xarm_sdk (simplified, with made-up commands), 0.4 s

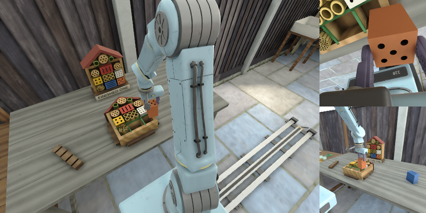R 466 -69 180, 0 0 -100, -22 -98 -1, 48. Base. Camera 7 143 716, 57 -35 -74, -53 -85 0
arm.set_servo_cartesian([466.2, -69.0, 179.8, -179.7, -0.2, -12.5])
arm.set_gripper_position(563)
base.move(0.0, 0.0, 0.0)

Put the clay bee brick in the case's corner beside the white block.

arm.set_servo_cartesian([467.7, -40.8, 164.2, -179.6, -0.1, 0.1])
arm.set_gripper_position(431)
base.move(0.0, 0.2, 0.0)
